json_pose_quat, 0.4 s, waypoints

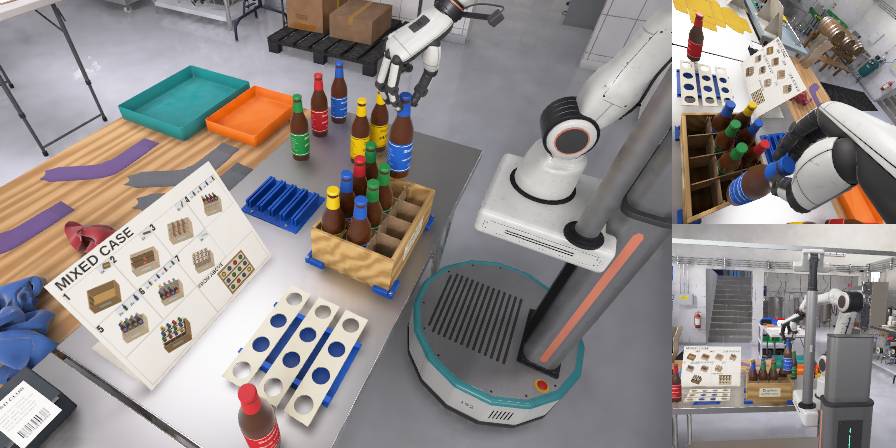R 418 179 371, 0 -1 -100, 71 71 0, 20, tips 22 48 175, 33 89 177, 8 89 177, -15 61 80, -31 60 72. Base. Camera 137 1034 859, 34 -61 -71, -88 -48 0
{"arm": {"position": [0.418, 0.179, 0.371], "rotation": [0.003, 0.382, 0.924, -0.004], "gripper": 0.020, "thumb": [0.022, 0.048, 0.175], "index": [0.033, 0.089, 0.177], "middle": [0.008, 0.089, 0.177], "ring": [-0.015, 0.061, 0.080], "little": [-0.031, 0.060, 0.072]}, "base": [0.000, 0.000, 0.000]}

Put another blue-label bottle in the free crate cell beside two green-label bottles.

{"arm": {"position": [0.415, 0.200, 0.347], "rotation": [0.002, 0.382, 0.924, 0.008], "gripper": 0.005, "thumb": [0.025, 0.073, 0.166], "index": [0.031, 0.075, 0.173], "middle": [0.008, 0.076, 0.171], "ring": [-0.014, 0.060, 0.079], "little": [-0.030, 0.059, 0.072]}}
